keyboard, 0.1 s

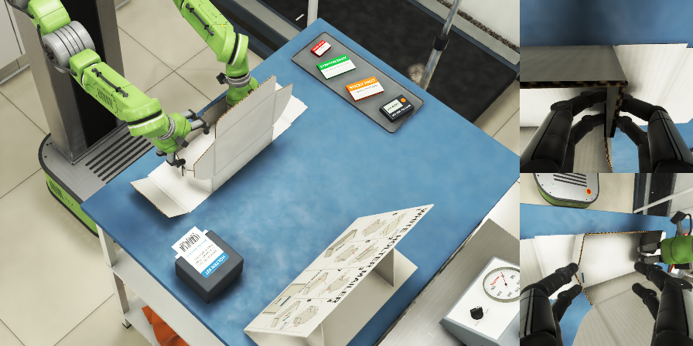R -79 1451 1001, 33 87 36, 59 -49 64, 80, tips 19 -48 147, 18 48 146, -18 47 147, -18 -47 147. L 79 1563 1146, 23 95 -21, 70 -2 71, 0, tips 19 9 141, 18 -5 141, -18 -6 140, -18 8 140. Base. Camera 1581, 6 84 53, 100 -7 0

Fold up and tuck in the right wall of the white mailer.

R> a13 r3 s14 i3 l3
